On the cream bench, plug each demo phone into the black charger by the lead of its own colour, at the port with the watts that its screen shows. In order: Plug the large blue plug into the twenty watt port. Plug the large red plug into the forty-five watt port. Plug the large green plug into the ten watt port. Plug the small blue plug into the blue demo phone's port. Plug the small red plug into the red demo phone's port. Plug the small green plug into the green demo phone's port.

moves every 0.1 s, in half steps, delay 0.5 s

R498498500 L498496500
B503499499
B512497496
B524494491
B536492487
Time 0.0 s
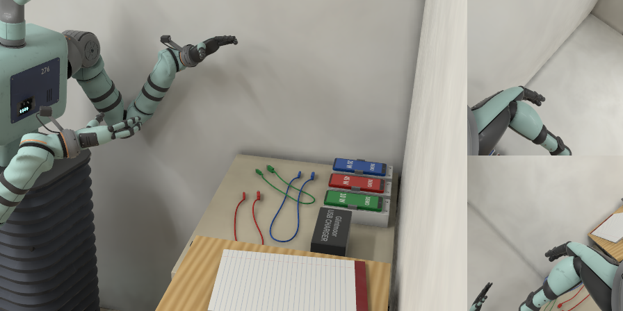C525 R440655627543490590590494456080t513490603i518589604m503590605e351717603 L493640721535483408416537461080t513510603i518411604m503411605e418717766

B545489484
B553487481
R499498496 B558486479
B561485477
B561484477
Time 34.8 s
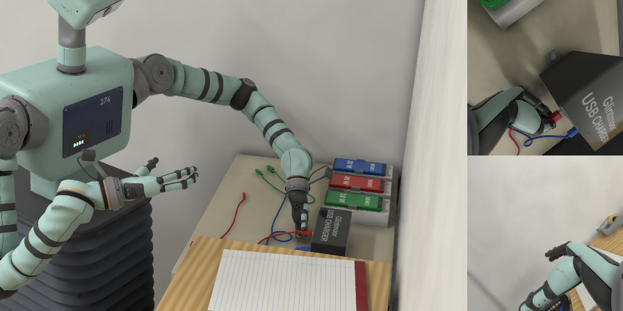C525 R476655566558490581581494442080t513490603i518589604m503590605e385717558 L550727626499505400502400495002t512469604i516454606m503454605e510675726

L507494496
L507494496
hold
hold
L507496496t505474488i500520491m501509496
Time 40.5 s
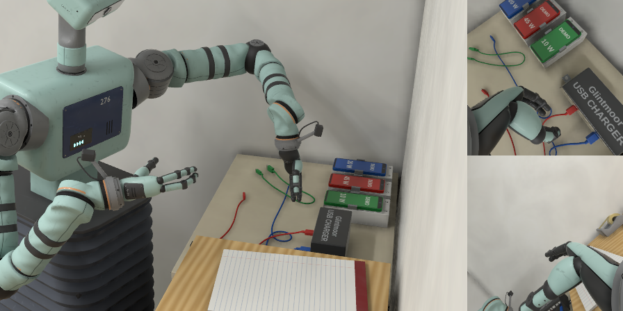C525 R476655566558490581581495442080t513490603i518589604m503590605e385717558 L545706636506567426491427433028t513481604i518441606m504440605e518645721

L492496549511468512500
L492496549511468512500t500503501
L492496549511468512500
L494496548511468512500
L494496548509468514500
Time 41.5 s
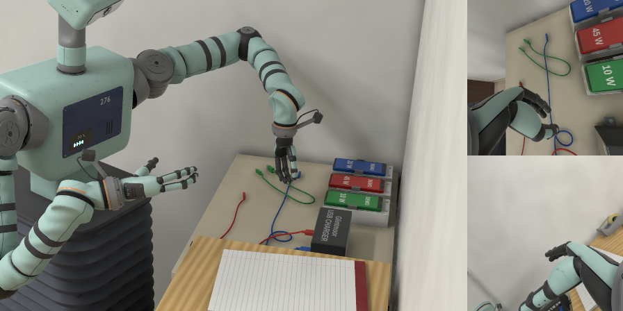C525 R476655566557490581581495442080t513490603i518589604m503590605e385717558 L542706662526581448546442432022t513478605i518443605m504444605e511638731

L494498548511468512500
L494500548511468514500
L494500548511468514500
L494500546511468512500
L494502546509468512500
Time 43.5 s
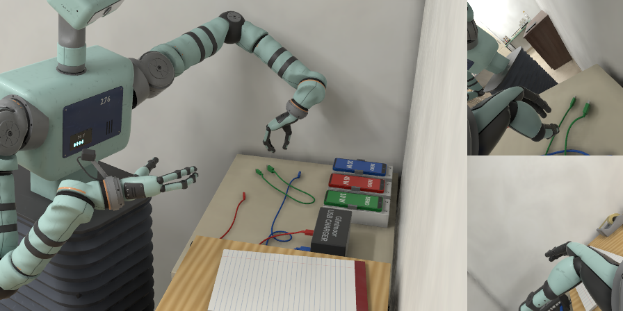C525 R476655566558490581581495442080t513490603i518589604m503590605e385717558 L537711716505599509597493523022t513478605i518443605m504444605e501631741

L497516503503490503500
L496506501
hold
hold
hold
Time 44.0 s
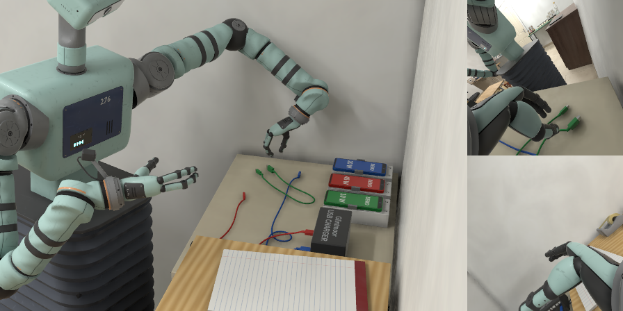C525 R476655566558490581581495442080t513490603i518589604m503590605e385717558 L536719724492598516588499547022t513478605i518443605m504444605e503637740

L496508501
L495522505500502500500
L493534508502506500500e510518492
L492540510502506500500e512518489
L493538508500504500500e509522494
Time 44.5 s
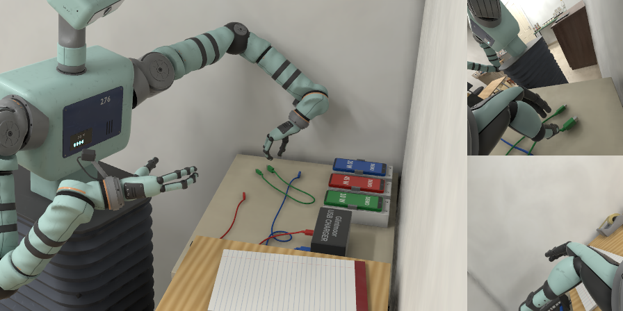C525 R476655566558490581581494442080t513490603i518589604m503590605e385717558 L536721724490598517587500550022t513478605i518443605m504444605e504638740

L493528506
L495518505
L497510503
L496504501
hold
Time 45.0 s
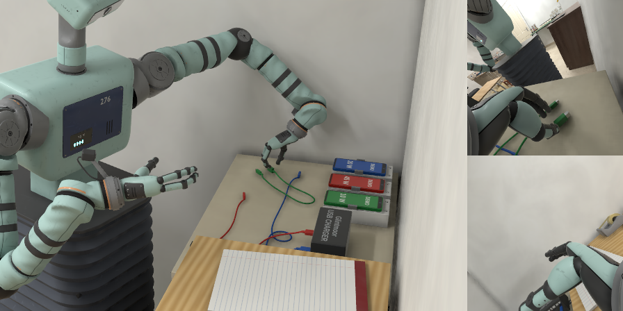C525 R476655566558490581581495442080t513490603i518589604m503590605e385717558 L535731726490598518588500547022t513478605i518443605m504444605e506643738

hold
Lt500494500i500504500m500504501
hold
Lt500494500i500505500m500504500
Lt500495500i500505500m500505500
Lt500495500i500505500m500505500
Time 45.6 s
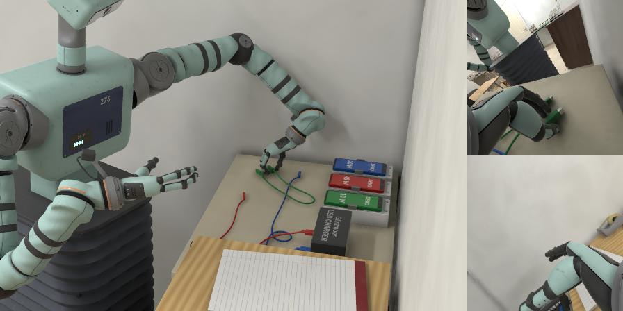C525 R476655566558490581581495442080t513490603i518589604m503590605e385717558 L534734727490598518589500547022t513478605i518443605m504444605e506645738

Lt500495500i500505500m500505500
Lt500498500m500505500
Lt500495498i500503499m500501499
Lt501485494i499508496m500503498
Lt502476490i499513494m500506497
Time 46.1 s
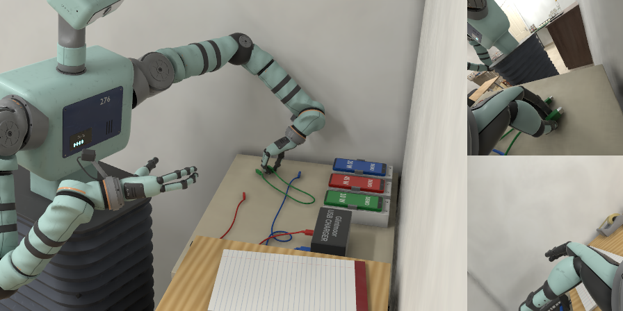C525 R476655566558490581581495442080t513490603i518589604m503590605e385717558 L534734727490598518589500547007t513471605i518450605m504451605e506645738

Lt503476489i499515493m500507496
Lm500508496
L498496498
hold
hold
L498490500
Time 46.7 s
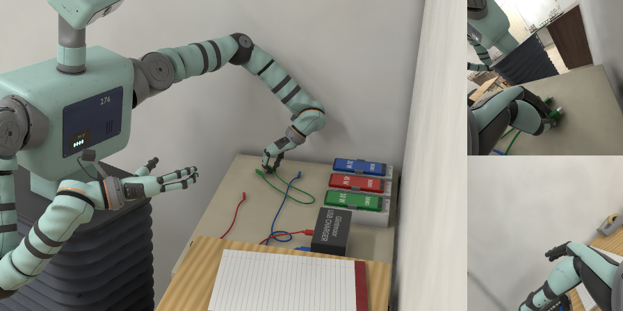C525 R476655566558490581581495442080t513490603i518589604m503590605e385717558 L534734727490598518589500547003t513468604i517452605m503452605e506645738

L496482501
L496474499499504496500
L496466499497508495500
L496462501492510492500
L496460501489514488500
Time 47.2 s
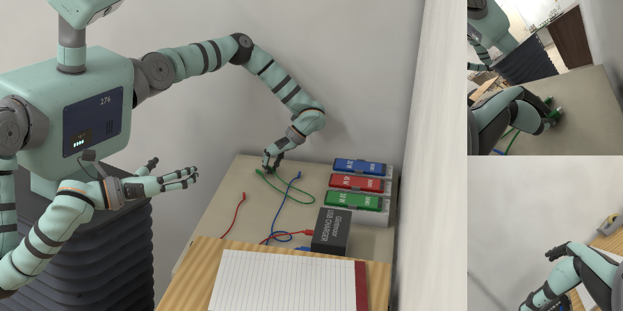C525 R476655566558490581581495442080t513490603i518589604m503590605e385717558 L534734727490598518589500547003t513467604i517452605m503453605e506645738

L496464499486520485500
L494470493484522481500
L497478484484522481500
L497482476484522481500
L497488466482522481500
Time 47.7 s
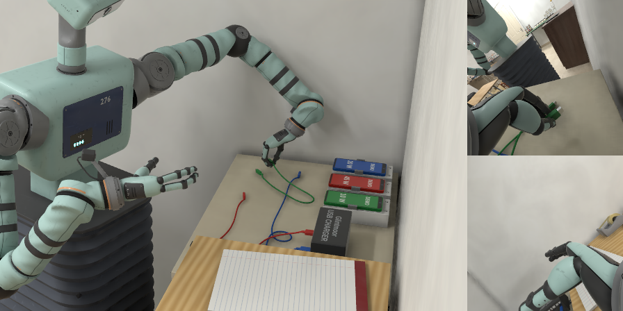C525 R476655566557490581581494442080t513490603i518589604m503590605e385717558 L534726727497599514591497541003t513467604i517452605m503453605e502637741

L497494460482522481500t502478490i500516493
L499496457484522481500
L498496455484522481500
L498496455483524479500
L498496455483524479500t503477489
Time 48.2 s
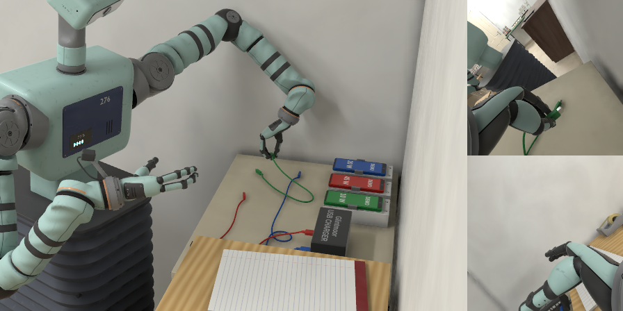C525 R476655566558490581581494442080t513490603i518589604m503590605e385717558 L534721722516599498596484522003t513467604i517452605m503453605e497628743

L498496455484522481500
L500496455484522481500
L500496455482522481500
L498498455482522481500
L498498455483524479500
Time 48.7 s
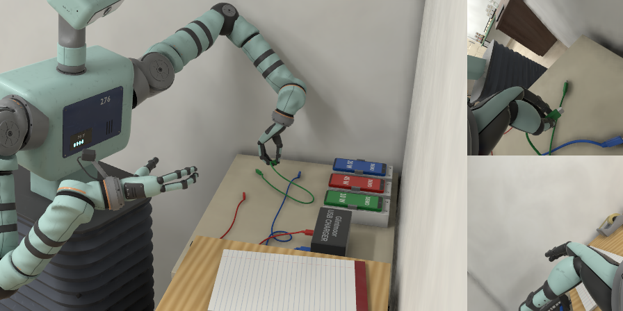C525 R476655566558490581581495442080t513490603i518589604m503590605e385717558 L535720709532592478595468504002t513467604i518452605m503452605e495625743

L500498455483524479500
L501498457484522481500
L501498457484522481500
L500496455484522481500
L500496455483522479500
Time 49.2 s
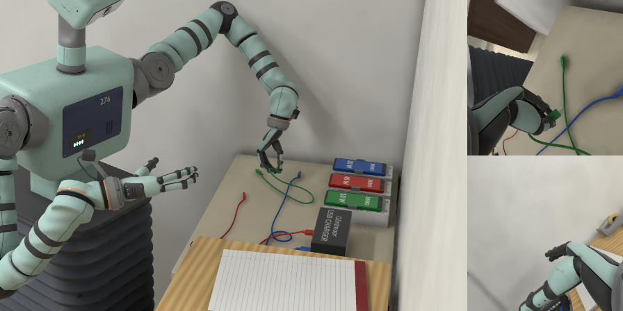C525 R476655566558490581581495442080t513490603i518589604m503590605e385717558 L537720695541579454585449489002t513467604i518452605m503452605e495625743

L500498455483522479500
L500498455484524481500
L500498455484524481500
L502498454483522479500
L502498454481522480500
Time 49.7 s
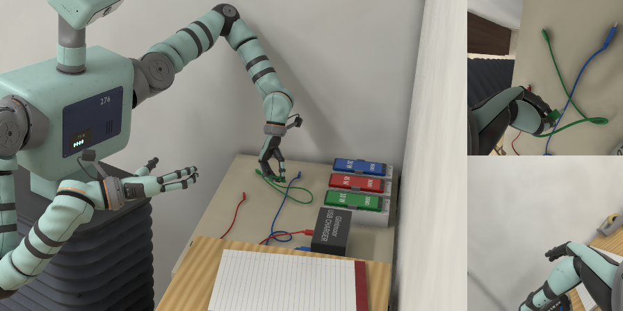C525 R476655566558490581581495442080t513490603i518589604m503590605e385717558 L538720683543564436573434482002t513467604i518452605m503452605e497627743

L500498455482522481500
L500498455484522481500
L503498456485522479500
L503500456483522479500
L502498454484522481500
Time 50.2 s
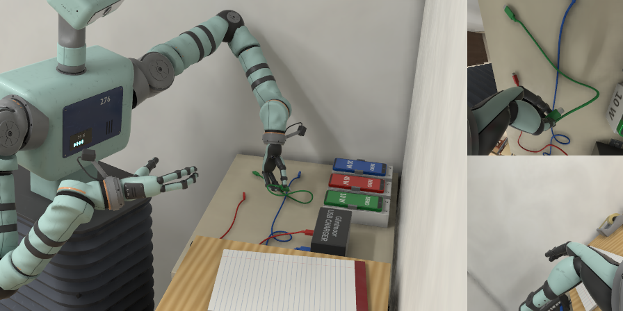C525 R476655566558490581581495442080t513490603i518589604m503590605e385717558 L539720670537545419554418479002t513467604i518452605m503452605e500632742

L502498454484522481500
L504498452484522481500e517536486
L504498452483522479500
L504498454483522479500
L508504459486520483500
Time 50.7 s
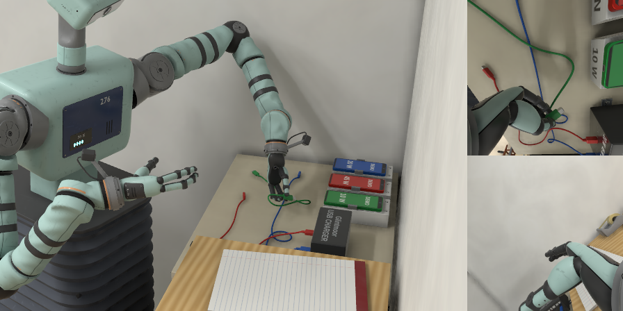C525 R476655566558490581581495442080t513490603i518589604m503590605e385717558 L540720657524525406534407483002t513467604i518452605m503452605e504640739

L510510463487516486500
L516516470490512490500
L522522479494508493500
L523520485497504495500
L523516491
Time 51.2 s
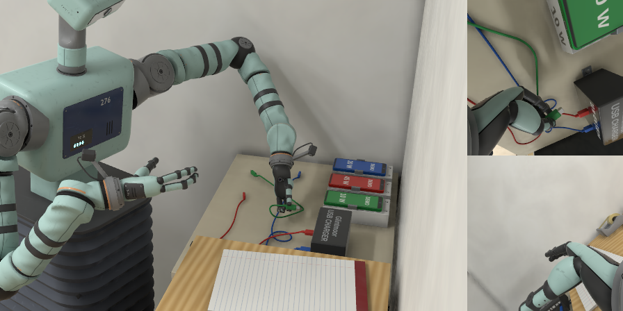C525 R476655566558490581581495442080t513490603i518589604m503590605e385717557 L542720643504507400511401494002t513467604i518452605m503452605e508652736

L515510495
L508502498
L502498500
hold
hold
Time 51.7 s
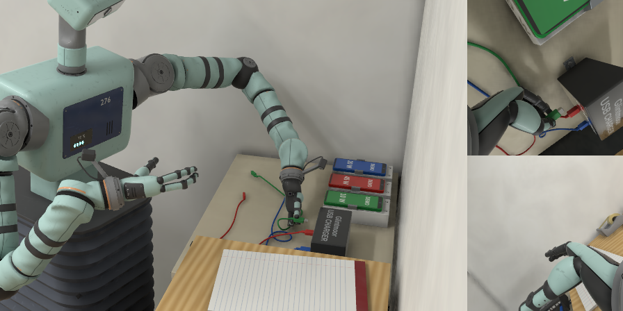C525 R476655566558490581581495442080t513490603i518589604m503590605e385717557 L547725637497501400505400499002t513467604i518452605m503452605e511663731

L504496499503500497500
L510494498505500495500
L510494498505500495500
L508494498503500495500
L506496499502500498500
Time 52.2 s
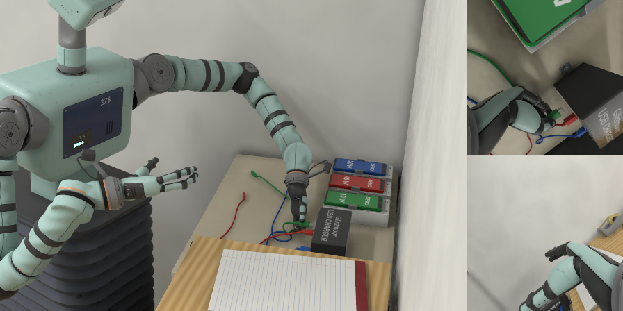C525 R476655566558490581581495442080t513490603i518589604m503590605e385717557 L549727637497501400505400499002t513467604i518452605m503452605e511664730

L503496497
L503496497
L504496499
L506494499
L507494496
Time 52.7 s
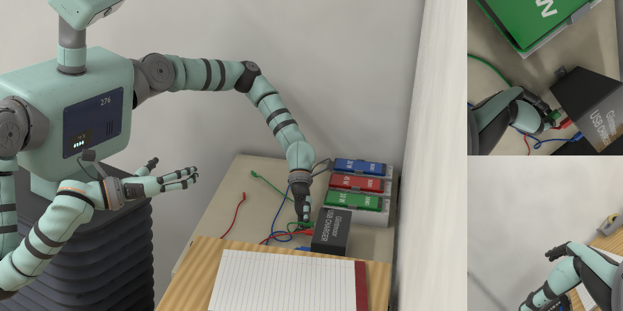C525 R476655566558490581581495442080t513490603i518589604m503590605e385717557 L552726636497505400501400495002t513467604i518452605m503452605e512663728

L507494496
L510494498
L510494498
L509494496
hold
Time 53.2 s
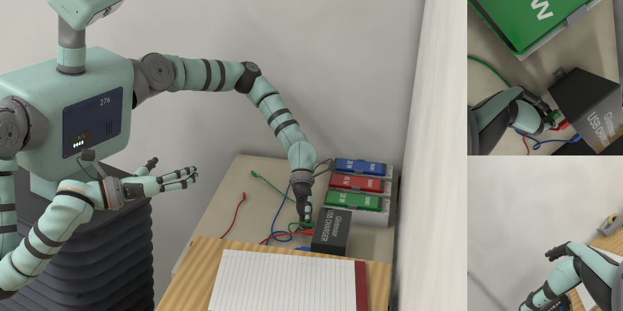C525 R476655566558490581581494442080t513490603i518589604m503590605e385717557 L553726636497505400502400495002t512467604i518452605m503452605e513663727

hold
L510494498
L513492495t505476488i499517492m501509496
L513492495
L509494496
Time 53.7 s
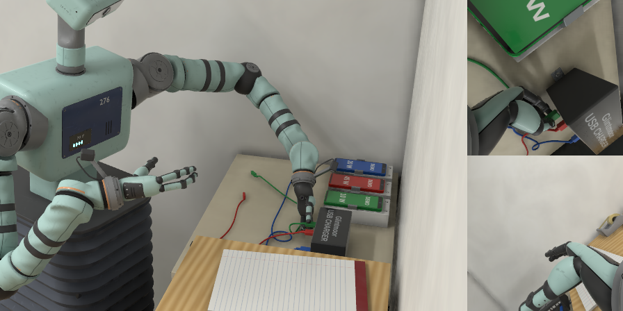C525 R476655566557490581581494442080t513490603i518589604m503590605e385717557 L554726636497505400502400495002t511467604i518452605m502452605e513664727

Lt506475488
hold
hold
L502494498
L500496498
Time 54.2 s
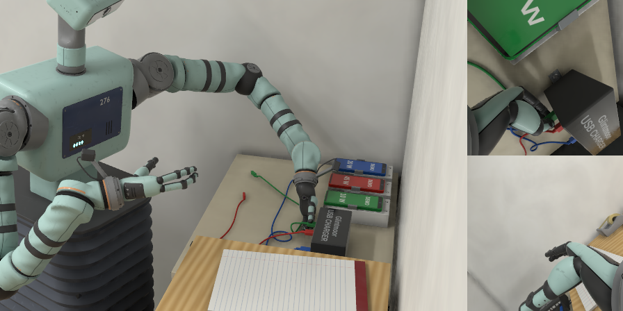C525 R476655566558490581581494442080t513490603i518589604m503590605e385717557 L555726635497505400502400495003t510467604i513452605m502451605e514664726

L500496498
hold
hold
L498496498
L496496499
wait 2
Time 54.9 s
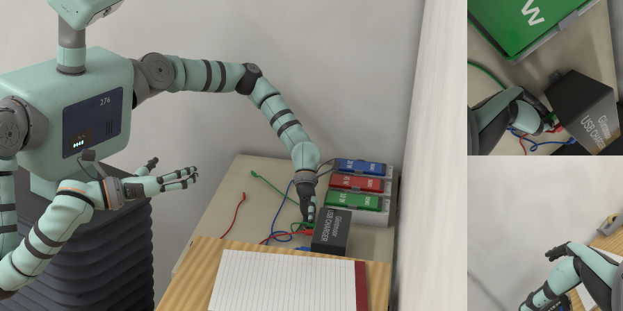C525 R476655566558490581581494442080t513490603i518589604m503590605e385717557 L555726635497505400501400495003t510467604i514452605m502452605e513664726

hold
Lt502487495i502510496m501505498
Lt499500500i500501500m500501500
Lt500501500i500499500m500499500
L500496498t500501500i499498500m500498500
Lt501501500i499498500m500498500
L498496500t501502500i499498500m500497500
L497496507t501510500i500491500m500491500
L499494515502500500500t501512500i502489500m501489500
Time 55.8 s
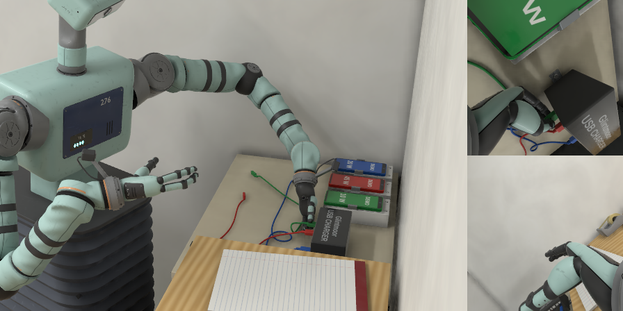C525 R476655566558490581581495442080t513490603i518589604m503590605e385717557 L555726635497505400501400495006t510469604i514451605m502451605e513663727

L500488520506500499500t501510500i502492500m500492500
L501480524512500497500i503496500m501496500
L499470523518502496500i503499500m501499500
L496464519525502493500t501501500
L490460512531500491500
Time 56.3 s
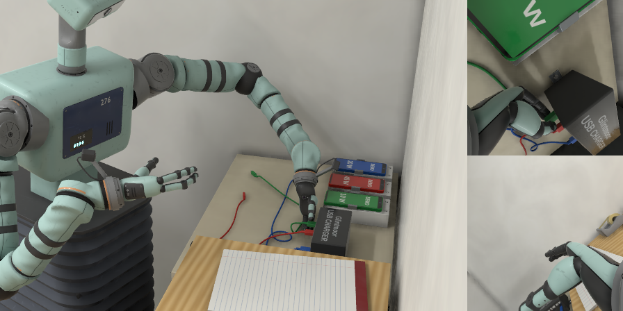C525 R476655566558490581581495442080t513490603i518589604m503590605e385717557 L555726637497505400501400495022t511477604i514442605m502442605e513663727

L485456507533500493500
L482456504533500493500
L480460502535500492500
L480460502535502492500
L482460502535502490500e506468482
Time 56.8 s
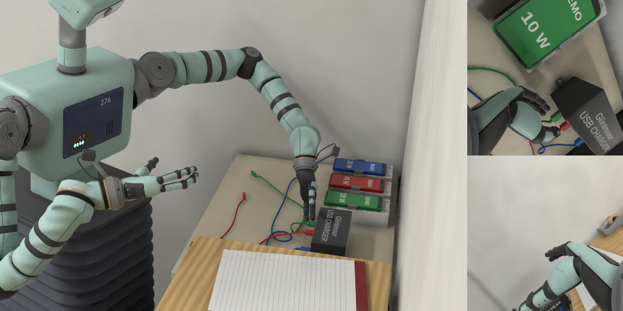C525 R476655566558490581581494442080t513490603i518589604m503590605e385717557 L555719642498524403496403476031t513482604i517439605m503438605e513649729

Re498498502 L482466500531500491500
L483470498527500494500
L487480499520500496500
L493482497512500497500
L494490499506500499500
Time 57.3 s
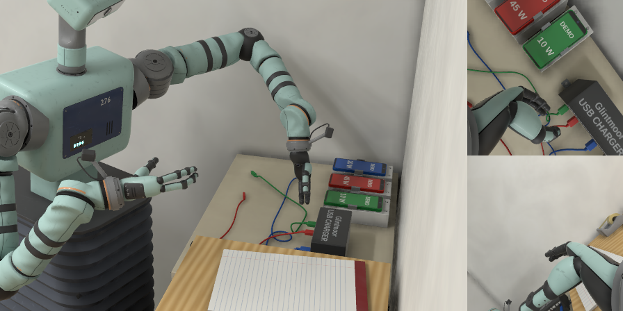C525 R476655566557490581581494442080t513490603i518589604m503590605e385717558 L550710644501554416490416446031t513483604i517438605m504438605e514637727

hold
hold
hold
hold
hold
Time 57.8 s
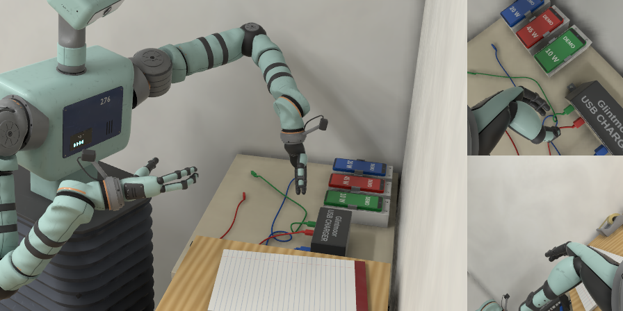C525 R476655566558490581581495442080t513490603i518589604m503590605e385717558 L548705644503567425487426434031t513482604i517438605m504438605e515634724

R497498503502500502500t500502501i500498501m500497500 L488500492500504502500t500497500i500502500m500503500
R495500505507498505500t500508501i500492501m500492500 L476504483500508502500t500496500i500504500m500505500
R495506505514496509500t500511501i500489501m500488500 L462510467499512504500t500496500i500504500
R495512505521496514500t500512500i500488500m500488500 L449516452495516507500t500496500i500502500m500501500
R495516505526494517500t500511500i500489500m500488500 L434520443494522510500t501488497i500507498m500504498e521516463
R497518505529494518500t500512500i500489500m500488500 L425520437494524510500t500498500i500502500m500502500
R497520507529494520500t500514500i500489500m500488500 L419518436492524510500t499503500i500500501m500500501
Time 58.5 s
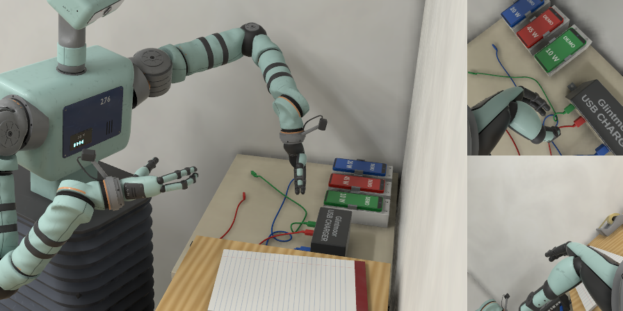C525 R476655567558489581581496442080t513491604i518588605m503588605e385717558 L547706643501567426487426434029t513481604i517439605m504440605e516635723

R495522507529494520500t500513500i500489500m500488500 L415516439488524513500t499506501m500499501
R495520507529496520500t500511500i500490500m500490500e501508514 L412510443485522516500m500499500
R496520509529496522500t500506499i500494499m500497499e501508516 L410506446483520516500
R496520509529496522500t500499500i500498500m500498500e499506513 L408498446481520516500
R495520507529496520500t500500499i500498500m500499500 L409490448479518517500
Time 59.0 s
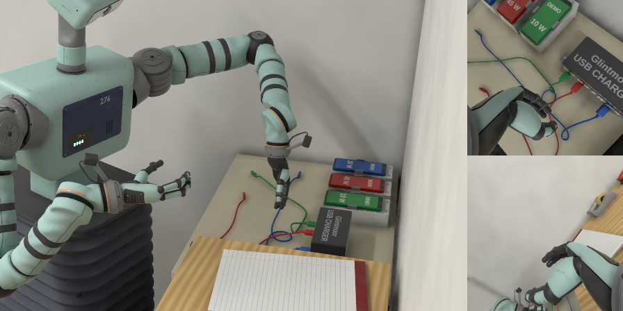C525 R476660568556478580582525449043t513511605i518567606m503567605e383718561 L528712626480562424480422441017t513475604i517445605m504444605e521640713

R495522507531496522500t501513497i500491498m500495499 L410482452478514519500
R495522507529498522500t500501500i500499500m500498500 L415474455474510520500
R496522509529498522500t500504499i500497499m500498499 L424466463470506523500
R494520510529498522500t499495502i500504501m500501501 L434460469470502523500e497528497
R494520510527500523500t500497501 L449456474470496523500
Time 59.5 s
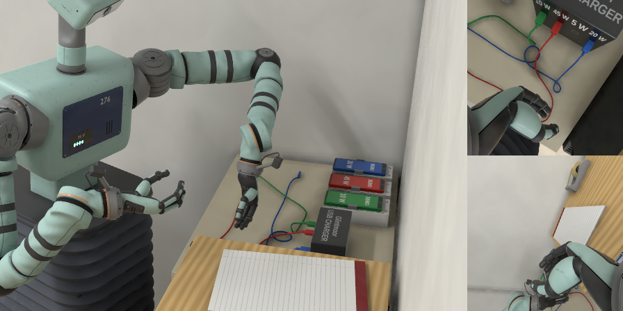C525 R475665570558469575577551462026t513520604i518558605m503559605e382721565 L505713612459547422481412457022t513478604i517444606m504443605e525649704

R494522510527500523500e499506516 L463454481470492523500
R494522510529500522500 L479456490472486522500
R494522510529500522500 L492458500474482522500
R494522510527500523500e487498495 L504462507476480522500
R494522510527500523500e483496489 L515468513478476521500
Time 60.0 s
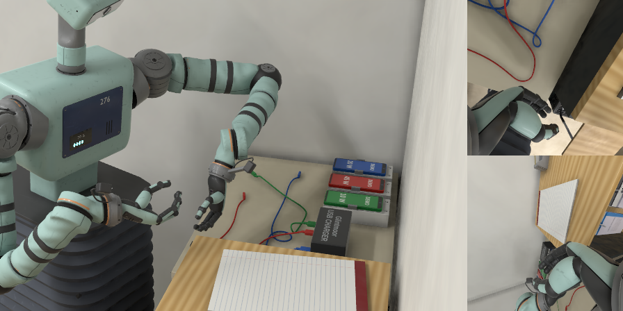C525 R474672572564461566564575482019t513524604i518555605m503556605e380722569 L484704600448517416497402481022t513478604i517444606m504443605e524658701

R492522510528500525500 L525476519480474521500
R490522510528502525500 L528482525483472518500
R490522510527502523500 L528490527487474517500
R492522510527502523500 L526494525491478514500
R492520510523502522500 L521496520494482510500
